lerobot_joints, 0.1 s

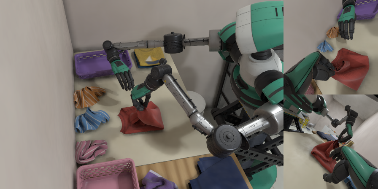R joints 93 23 -63 15 125 -113 -107, 604 -222 851, -15 43 -89, -28 85 45, 60, tips 15 9 124, 21 84 126, 4 84 125, -13 85 122, -27 87 109. L joints 97 22 -69 92 66 -86 39, 568 -15 918, -14 7 -99, -88 44 16, 0, tips 15 -39 125, 20 -52 126, 4 -48 126, -13 -47 122, -27 -49 109. Torso joints 149. Base. Camera 734 790 1772, -14 -71 -69, -98 19 0
{"right_j1.pos": 93.2, "right_j2.pos": 23.0, "right_j3.pos": -62.8, "right_j4.pos": 15.4, "right_j5.pos": 124.9, "right_j6.pos": -112.6, "right_j7.pos": -106.5, "right_grip.pos": 62, "right_thumb_x.pos": 14.9, "right_thumb_y.pos": 9.5, "right_thumb_z.pos": 124.4, "right_index_x.pos": 21.1, "right_index_y.pos": 83.8, "right_index_z.pos": 125.5, "right_middle_x.pos": 4.0, "right_middle_y.pos": 84.2, "right_middle_z.pos": 125.1, "right_ring_x.pos": -12.7, "right_ring_y.pos": 84.5, "right_ring_z.pos": 121.9, "right_little_x.pos": -27.3, "right_little_y.pos": 87.0, "right_little_z.pos": 108.8, "left_j1.pos": 97.2, "left_j2.pos": 22.5, "left_j3.pos": -69.4, "left_j4.pos": 92.0, "left_j5.pos": 65.6, "left_j6.pos": -86.4, "left_j7.pos": 38.5, "left_grip.pos": 0, "left_thumb_x.pos": 15.0, "left_thumb_y.pos": -38.9, "left_thumb_z.pos": 125.1, "left_index_x.pos": 20.3, "left_index_y.pos": -51.6, "left_index_z.pos": 125.9, "left_middle_x.pos": 3.9, "left_middle_y.pos": -48.4, "left_middle_z.pos": 126.3, "left_ring_x.pos": -12.7, "left_ring_y.pos": -47.1, "left_ring_z.pos": 122.0, "left_little_x.pos": -27.1, "left_little_y.pos": -49.0, "left_little_z.pos": 109.5, "t1.pos": 149.3, "forward.pos": 0.0, "left.pos": 0.0, "turn_left.pos": 0.0}

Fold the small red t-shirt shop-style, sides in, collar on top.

{"right_j1.pos": 92.9, "right_j2.pos": 23.5, "right_j3.pos": -62.6, "right_j4.pos": 16.6, "right_j5.pos": 125.1, "right_j6.pos": -112.3, "right_j7.pos": -106.0, "right_grip.pos": 62, "right_thumb_x.pos": 14.9, "right_thumb_y.pos": 9.2, "right_thumb_z.pos": 124.4, "right_index_x.pos": 21.0, "right_index_y.pos": 84.0, "right_index_z.pos": 125.5, "right_middle_x.pos": 4.1, "right_middle_y.pos": 84.2, "right_middle_z.pos": 125.1, "right_ring_x.pos": -12.7, "right_ring_y.pos": 84.7, "right_ring_z.pos": 121.9, "right_little_x.pos": -27.1, "right_little_y.pos": 86.7, "right_little_z.pos": 108.8, "left_j1.pos": 97.6, "left_j2.pos": 23.7, "left_j3.pos": -68.2, "left_j4.pos": 96.5, "left_j5.pos": 65.3, "left_j6.pos": -86.5, "left_j7.pos": 39.5, "left_grip.pos": 0, "left_thumb_x.pos": 17.3, "left_thumb_y.pos": -58.9, "left_thumb_z.pos": 117.6, "left_index_x.pos": 19.6, "left_index_y.pos": -39.5, "left_index_z.pos": 121.0, "left_middle_x.pos": 4.6, "left_middle_y.pos": -42.1, "left_middle_z.pos": 123.1, "left_ring_x.pos": -12.7, "left_ring_y.pos": -47.7, "left_ring_z.pos": 122.0, "left_little_x.pos": -27.0, "left_little_y.pos": -49.7, "left_little_z.pos": 108.7, "t1.pos": 149.3, "forward.pos": 0.0, "left.pos": 0.0, "turn_left.pos": 0.0}
